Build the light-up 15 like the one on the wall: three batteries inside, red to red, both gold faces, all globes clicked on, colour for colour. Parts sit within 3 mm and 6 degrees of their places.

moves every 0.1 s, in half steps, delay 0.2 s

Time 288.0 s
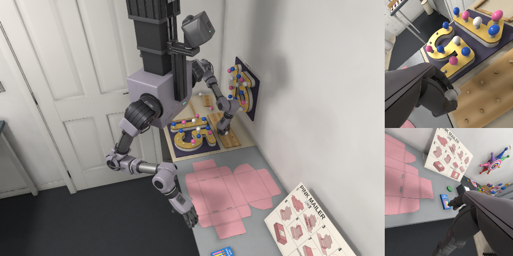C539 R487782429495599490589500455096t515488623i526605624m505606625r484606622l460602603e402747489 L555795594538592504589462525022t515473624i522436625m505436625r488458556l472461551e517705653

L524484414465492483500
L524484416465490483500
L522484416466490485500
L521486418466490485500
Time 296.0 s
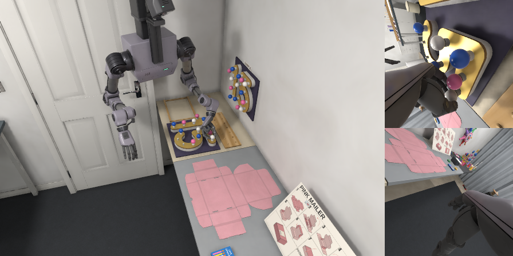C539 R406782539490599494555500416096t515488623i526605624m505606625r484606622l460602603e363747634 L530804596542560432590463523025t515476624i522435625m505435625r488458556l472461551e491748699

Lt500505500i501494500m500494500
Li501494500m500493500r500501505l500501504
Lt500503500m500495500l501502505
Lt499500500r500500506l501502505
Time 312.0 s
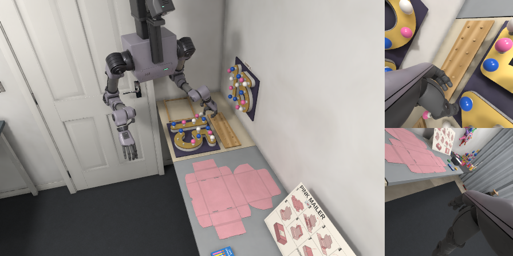C539 R406782539490599494555500416096t515488623i526605624m505606625r484606622l460602603e363747634 L528796646471593522406468511039t515480624i523426625m505426625r489460567l473462559e470742703

L514482460488538498500
L512480458487540496500
L512480458487540496500
L512482458487540494500
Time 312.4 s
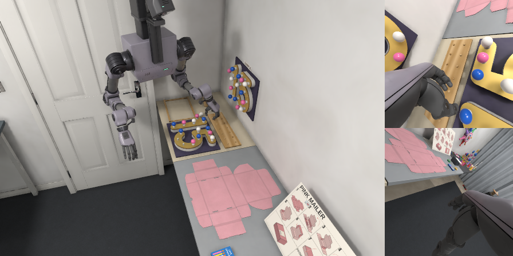C539 R406782539490599494555500416096t515488623i526605624m505606625r484606622l460602603e363747634 L531792637478595521413471539039t515480624i523426625m505426625r489460567l473462559e473743703

L514482458489538493500
L512482458489538491500
L512480458488538490500
L510480458488538488500
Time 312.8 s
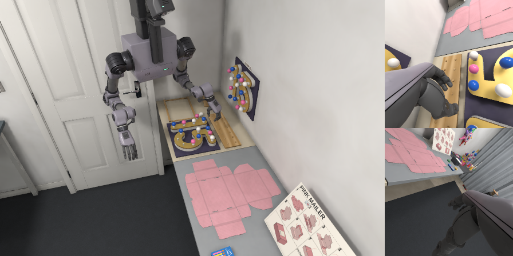C539 R406782539490599494555500416096t515488623i526605624m505606625r484606622l460602603e363747634 L534789629487597519424478561039t515480624i523426625m505426625r489460567l473462559e476744703

L510480456488536488500
L512482454488536486500
L512482456488536486500
L509484462490528487500
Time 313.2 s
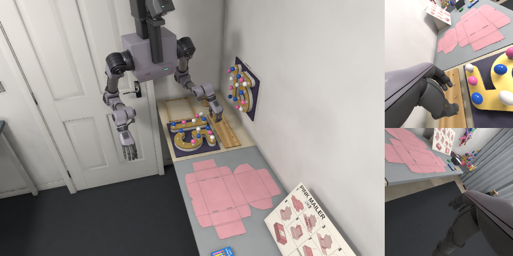C539 R406782539490599494555500416096t515488623i526605624m505606625r484606622l460602603e363747634 L536785620500599513442490581039t515480624i523426625m505426625r489460567l473462559e479745701

L506486471492520489500
L504494483497510494500
hold
hold
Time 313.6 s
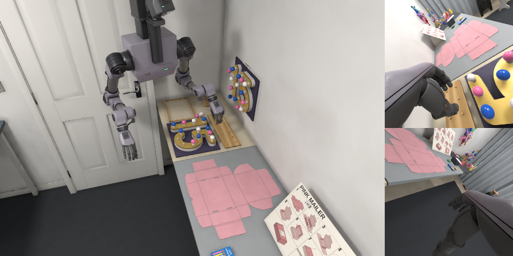C539 R406782539490599494555500416096t515488623i526605624m505606625r484606622l460602603e363747634 L538782612511599506458499591039t515480624i523426625m505426625r489460567l473462559e481747698

hold
hold
B501499504
B503496511
B506493519
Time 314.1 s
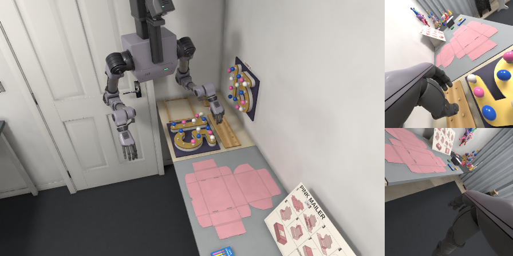C539 R406782539490599494555500416096t515488623i526605624m505606625r484606622l460602603e363747633 L539782612510599506458499591039t515480624i523426625m505426625r489460567l473462559e481747698

B508491527
B510489534
B512486542
B514484548
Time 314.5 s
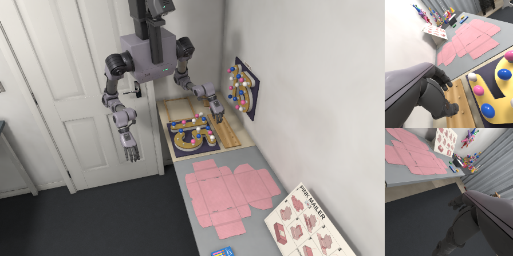C539 R410782534491599493560500420096t515488623i526605624m505606625r484606622l460602603e362747624 L539782615510599506453499588039t515480624i523426625m505426625r489460567l473462559e475747697

B517482556
B519480563
B520478567
B521477572
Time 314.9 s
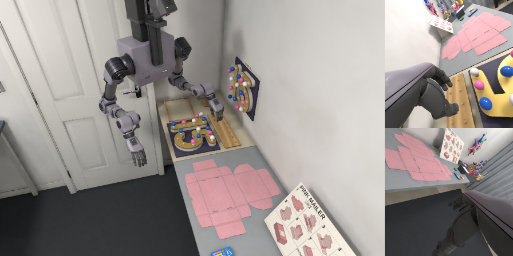C539 R423782522492599492571500429096t515488623i526605624m505606625r484606622l460602603e363747603 L538782621509599508440499580039t515480624i523426625m505426625r489460567l473462559e463747693

B523475577
B525475580
B526474583
B527473587
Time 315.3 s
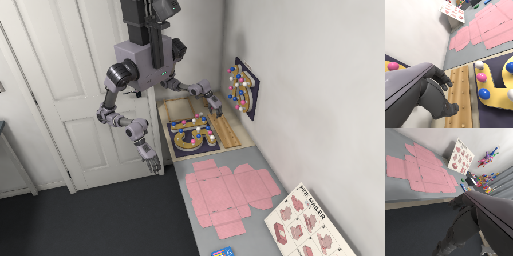C539 R444782509493599491584501445096t515488623i526605624m505606625r484606622l460602603e369747575 L536782630507599509425499566039t515480624i523426625m505426625r489460567l473462559e448747685

B527472589
B526472587
B527472588
B527473587
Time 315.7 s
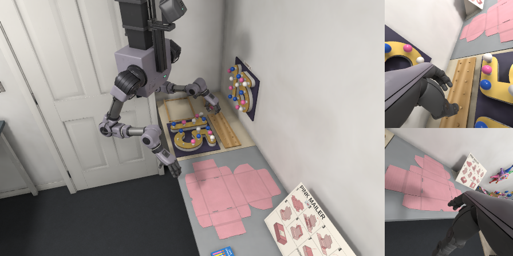C539 R473782500496599489595501468096t515488623i526605624m505606625r484606622l460602603e383747545 L532782640505599511411499545039t515480624i523426625m505426625r489460567l473462559e432747671

B527473588
B525474583
B525474582
B523475577
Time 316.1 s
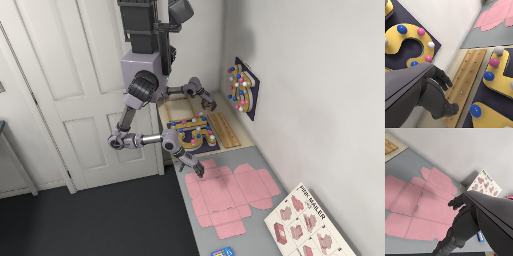C539 R502782498499599489600501493096t515488623i526605624m505606625r484606622l460602603e405747519 L525782649502599512402499522039t515480624i523426625m505426625r489460567l473462559e421747654

B522477573
B521478569
B519480563
B517481557
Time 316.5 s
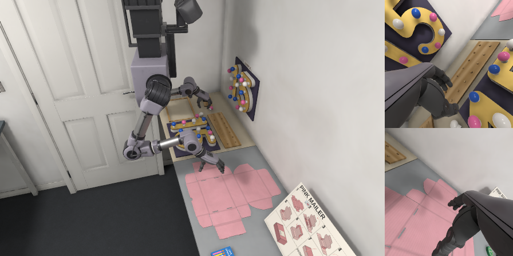C539 R525782502501599488599501512096t515488623i526605624m505606625r484606622l460602603e422747506 L518782654500599512400499503039t515480624i523426625m505426625r489460567l473462559e416747641

L498500500 B515483551
B513486544
B510488536
B508490530
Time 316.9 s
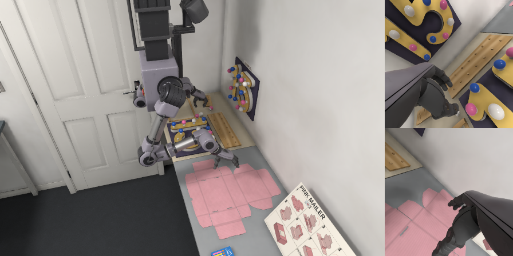C539 R546782509503599489595501530096t515488623i526605624m505606625r484606622l460602603e445747493 L511782657497599511401499484039t515480624i523426625m505426625r489460567l473462559e412747624

B506493522
B504496514
hold
hold
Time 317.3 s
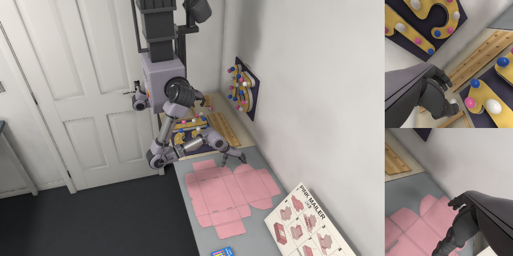C539 R554782514504599489593500538096t515488623i526605624m505606625r484606622l460602603e454747490 L508782658496599511403499476039t515480624i523426625m505426625r489460567l473462559e412747618

hold
L504506512496506503500 B500500501
L509512523491514505500
L513516537487524510500
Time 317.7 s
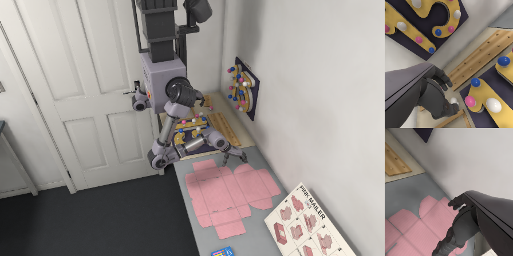C539 R555782514504599489592500538096t515488623i526605624m505606625r484606622l460602603e454747490 L507782659496599511403499476039t515480624i523426625m505426625r489460567l473462559e412747621

L514520540484528512500
L514522540480530513500
L514522540477530511500
L514522540477528509500
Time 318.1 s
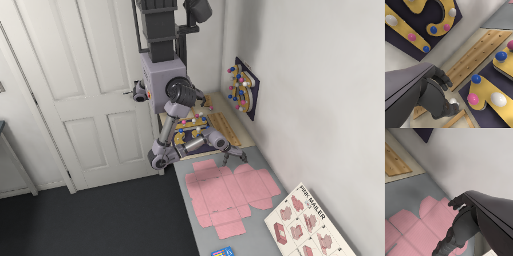C539 R555782515504599489592500538096t515488623i526605624m505606625r484606622l460602603e454747490 L510786665490599503401490493039t515480624i523426625m505426625r489460567l473462559e412740652

L516524540477528509500
L516524540475528508500
L516524540475526506500
L514526542472526504500
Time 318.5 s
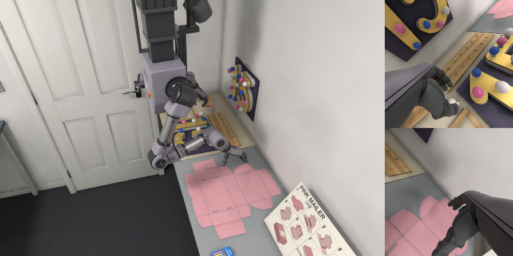C539 R555782515504599489592500538096t515488623i526605624m505606625r484606622l460602603e454747490 L512790672482598491402483513039t515480624i523426625m505426625r489460567l473462559e417733668

L514530542472526500500
L514532542469524496500
L514536542469522494500
L514544540471518492500
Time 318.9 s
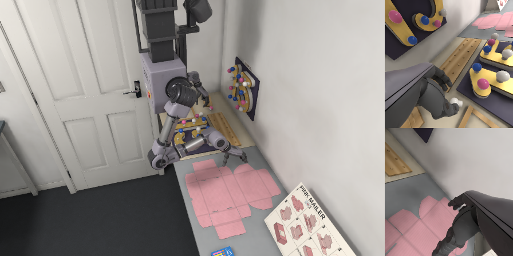C539 R555782515504599489592500538096t515488623i526605624m505606625r484606622l460602603e454747490 L515796682476594475408486537039t515480624i523426625m505426625r489460567l473462559e433734676

L511550537472516490500
L505550522479512491500
L501540506489506493500
L496526499495502497500
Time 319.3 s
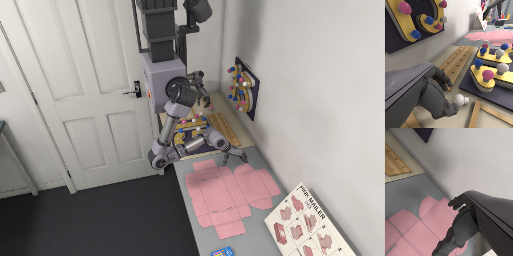C539 R555782515504599489592500538096t515488623i526605624m505606625r484606622l460602603e454747490 L518805689477588458413501550039t515480624i523426625m505426625r489460567l473462559e453738675

hold
hold
hold
hold
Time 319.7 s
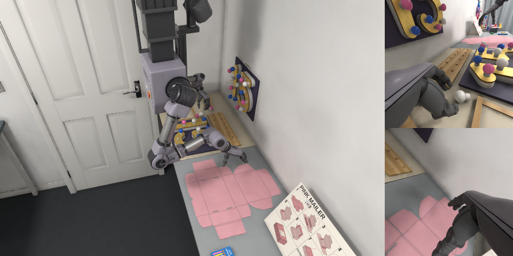C539 R555782515504599489592500538096t515488623i526605624m505606625r484606622l460602603e454747490 L518809689479587455414506551039t515480624i523426625m505426625r489460567l473462559e456738674

L500510488504506499500
L499518476506512497500
L495530466504510497500
L490534469t500498500i500502500m500501500
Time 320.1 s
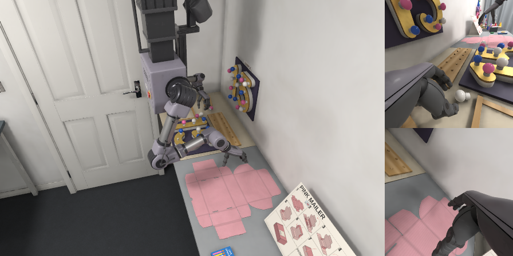C539 R555782515504599489592500538096t515488623i526605624m505606625r484606622l460602603e454747490 L518811688478588457416505554039t515480624i523426625m505426625r489460567l473462559e456740673

L491528479500502500500t500495500i500505500m500504500
L494518487
L497510494t500496500i500505500m500504500
L498504498t500496500i500505500m500504500
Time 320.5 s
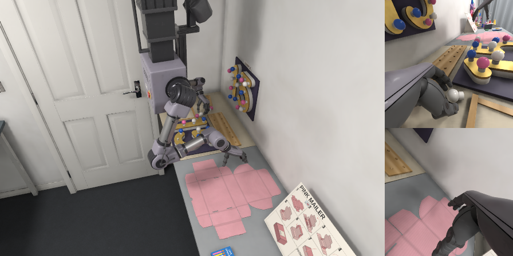C539 R555782515504599489592500538096t515488623i526605624m505606625r484606622l460602603e454747490 L516817682477588459418505557034t515478624i523429625m505428625r489460567l473462559e455742670

Lt500496500i500505500m500504500
Lt500496500i500505500m500504500
Lt500501500i500500499m500504500
Lt500498499i500502499m500501500
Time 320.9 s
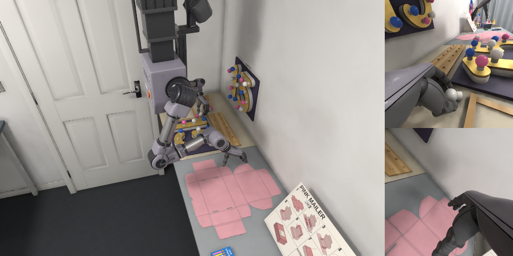C539 R555782515504599489592500538096t515488623i526605624m505606625r484606622l460602603e454747490 L516817682477588459418505557026t515474625i522433626m505433625r489460567l473462559e455742669

Lt501490498i500505499m500503499r500500498l500500499
Lt501482496i499508499m500505498r500500497l500500497
Lt501484496
Li499509498m500506498r500500497
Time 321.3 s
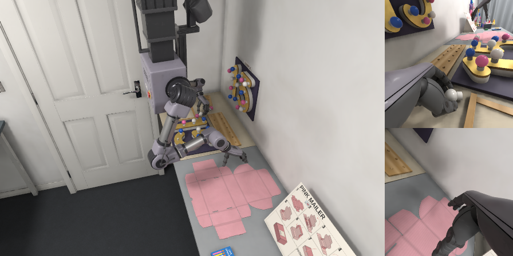C539 R555782515504599489592500538096t515488623i526605624m505606625r484606622l460602603e454747490 L516817682477588459418505557024t515474624i522434625m505434625r489460566l473462559e455742669

L502500500r500500497l500500498
Lm500507497l500500498
Lr500500497l500500498
Lt502485496l500499498
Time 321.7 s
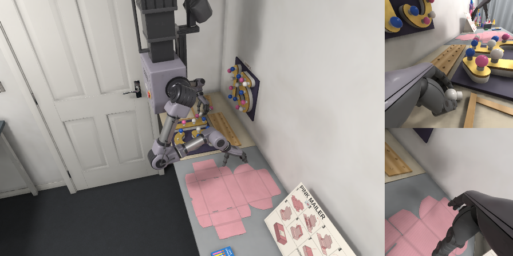C539 R555782515504599489592500538096t515488623i526605624m505606625r484606622l460602603e454747490 L516817682477588459418505557023t515472624i522434626m505434625r489460562l473462556e455742669

Lr500499497l500499498
hold
L500488498500502498500r500499498l500499498
L499464494499504496500
L494438485501512492500m500506498r500499498
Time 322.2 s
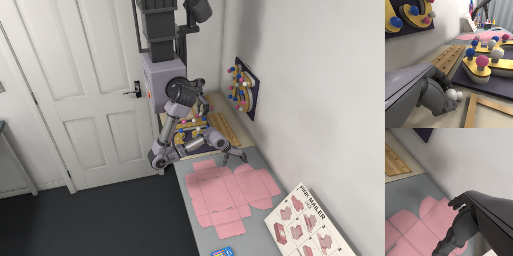C539 R555782515504599489592500538096t515488623i526605624m505606625r484606622l460602603e454747490 L516817682477588459418505557023t515473624i522435626m505434625r488459558l473462553e455742669

L488420471504524483500t501483496m500507498l500499499
L483416452503532477500t502481495i499510497r500499499
L477426437500532474500t502480494i499511497m500509497
L474442427500532472500r500499500
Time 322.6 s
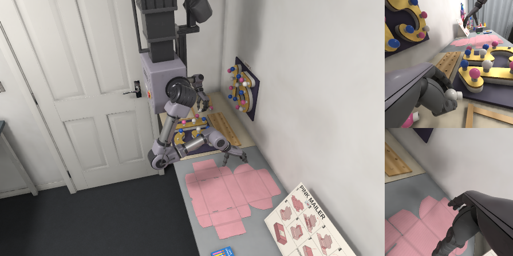C539 R555782515504599490592500538096t515488623i526605624m505606625r484606622l460602603e454747490 L514802676481591464428512569023t515472625i522435626m505434625r488458556l472460551e442738673

L471456423498530472500
L470466419498530470500
L470474419498528470500
L468482418498526468500
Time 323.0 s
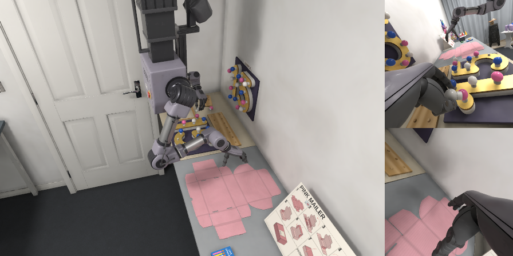C539 R555782515504599489592500538096t515488623i526605624m505606625r484606622l460602603e454747490 L510793663490594467446523581022t515472624i522435626m505434625r488457556l472460551e431734675

L468486418498524468500
L468490418497524466500
L468492418499522464500
L468494416499520464500
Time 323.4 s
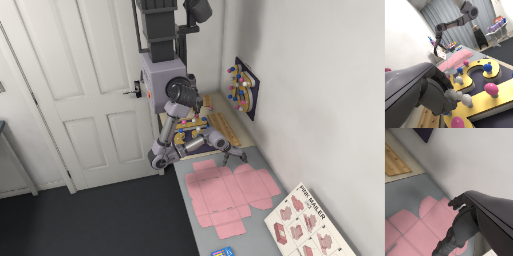C539 R555782515504599489592500538096t515488623i526605624m505606625r484606622l460602603e454747490 L503789646506594467468533589022t515472624i522435626m505434625r488457556l472460551e421730674

L466496416499518464500
L468498416499518464500
L465500412499516462500
L465502410501514462500
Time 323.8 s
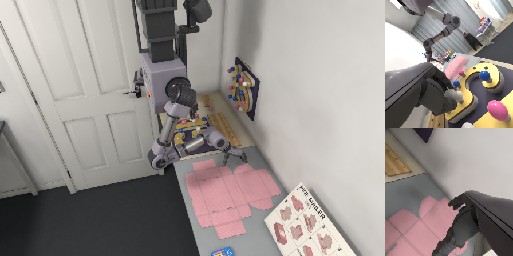C539 R555782515504599489592500538096t515488623i526605624m505606625r484606622l460602603e454747490 L496788627528589464493539592022t515472624i522435626m505434625r488457556l472460551e408730664

L463504406502512459500
L462506402503510461500
L462508400505508461500
L461520398507506461500
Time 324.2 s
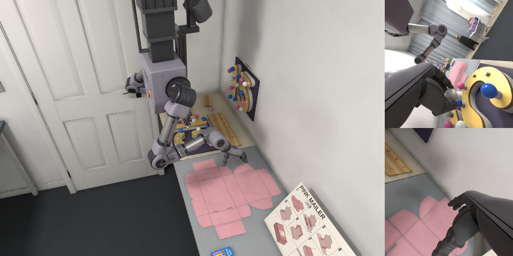C539 R555782515504599489592500538096t515488623i526605624m505606625r484606622l460602603e454747490 L490788610546580462511538592022t515472624i522435626m505434625r488457556l472460551e399732649

L461536398509504462500
L470546417508504469500
L483550450505504477500
L494542483502502488500
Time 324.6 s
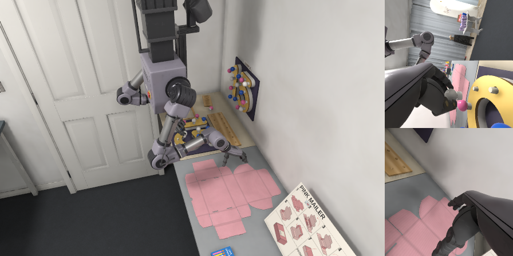C539 R555782514504599489592500538096t515488623i526605624m505606625r484606622l460602603e454747490 L482794588566566463524528593022t515472624i522435626m505434625r488457556l472460551e392730607

L498526498501500496500
L500512500
hold
hold
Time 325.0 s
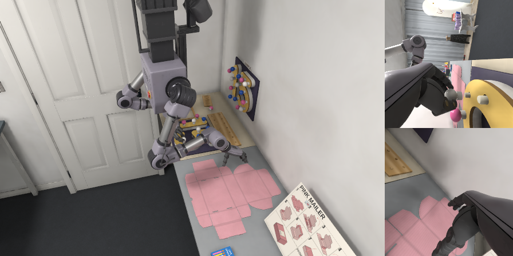C539 R555782515504599489592500538096t515488623i526605624m505606625r484606622l460602603e454747490 L482800586570562463526526593022t515472624i522435626m505434625r488457556l472460551e393731603

hold
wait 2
L498500500502502502500
L494500503507502503500
L494502503507502503500
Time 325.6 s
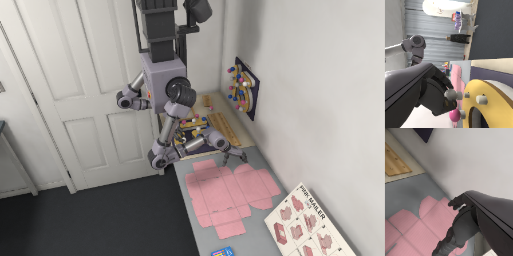C539 R555782515504599489592500538096t515488623i526605624m505606625r484606622l460602603e454747490 L482800586569562463526526593022t515472624i522435626m505434625r488457556l472460551e393731603

L496504501
L500506500
L500506500
L500508500
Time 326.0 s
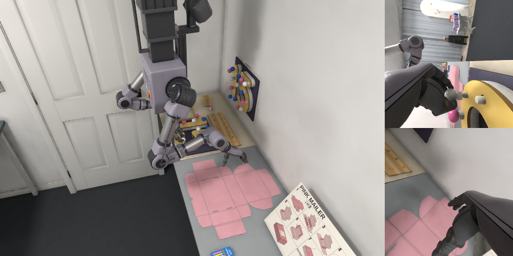C539 R555782515504599489592500538096t515488623i526605624m505606625r484606622l460602603e454747490 L481801586568564465527523594022t515472624i522435626m505434625r488457556l472460551e394731602

L500510500
L500510500
L500510500
L500508500
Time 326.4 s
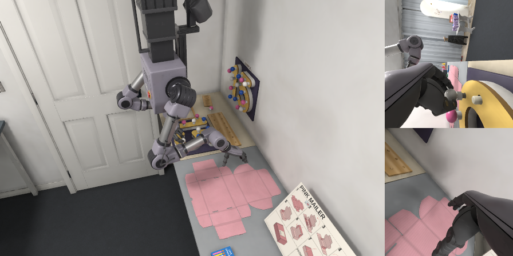C539 R555782515504599489592500538096t515488623i526605624m505606625r484606622l460602603e454747490 L481802586568564465527523594022t515472624i522435626m505434625r488457556l472460551e394732602

hold
L500502500
hold
Lt503480493
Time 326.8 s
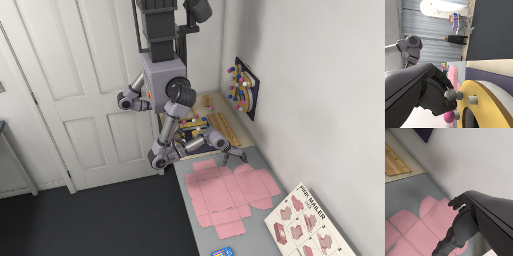C539 R555782515504599489592500538096t515488623i526605624m505606625r484606622l460602603e454747490 L481804586568564465527523594022t515472624i522435626m505434625r488457556l472460551e395732602

hold
Lt502485496i499509498m500507498
Lt500495499i500503499m500502499
Lt499500500i500500499m500499500
Lt500501500i500499500
